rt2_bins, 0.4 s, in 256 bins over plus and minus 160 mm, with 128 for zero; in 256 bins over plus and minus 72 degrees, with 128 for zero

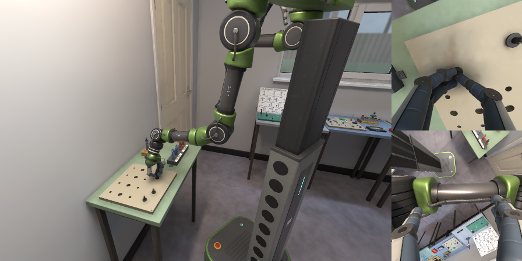R 249 -231 1642, 0 0 -100, 100 0 0, 126, tips 0 -75 146, 12 74 147, -12 74 147. L 406 427 865, 3 -10 -99, -23 97 -11, 0, tips 0 10 145, 12 -9 147, -12 -5 145. Base. Camera -365 775 1537, 70 -57 -43, -63 -78 2

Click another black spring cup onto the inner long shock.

0 128 128 128 128 128 128 0 128 128 128 128 128 128 128 128 128 140 111 168 128 128 122 255 128 128 128 128 128 128 128 128 128 128 128 128
